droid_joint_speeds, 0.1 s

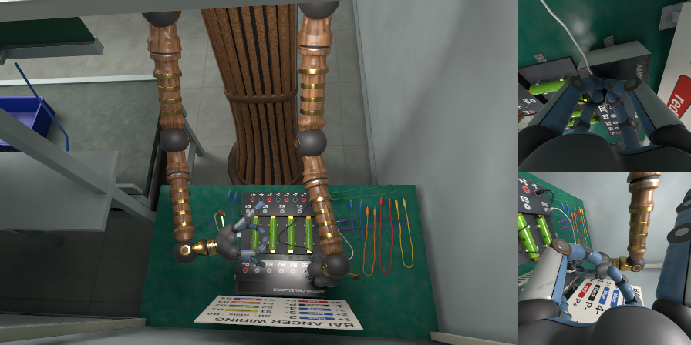R joints 11 34 -30 56 94 -92 -37, 691 71 329, -27 94 -21, 78 34 53, 21, tips 0 -20 163, 144 0 160, 0 20 163, -146 0 157. L joints -6 39 25 48 -8 -87 -160, 787 268 114, -2 -14 -99, 83 54 -9, 5, tips 0 11 178, 12 1 178, -1 -14 177, -12 0 177. Torso joints 623. Base. Camera 927 174 1466, -39 -11 -92, -5 99 -10

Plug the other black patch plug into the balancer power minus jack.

[0.01, -0.01, 0.00, 0.02, 0.00, 0.00, 0.01, 0.89, 0.000, 0.000, 0.000, 0.000, 0.000, 0.000, 0.000, 0.000, 0.000, 0.000, 0.000, 0.000, -0.01, -0.01, 0.00, 0.03, 0.00, -0.01, 0.00, 1.00, 0.000, 0.000, 0.000, 0.000, 0.000, 0.000, 0.000, 0.000, 0.000, 0.000, 0.000, 0.000, -0.001, 0.000, 0.000, 0.00]
